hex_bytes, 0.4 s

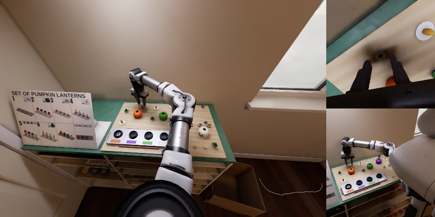R -155 518 610, 1 100 1, 91 0 -41, 38. Base. Camera 1448, 0 68 73, 100 0 0

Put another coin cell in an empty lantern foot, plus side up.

8018018B0800800800A86800800800
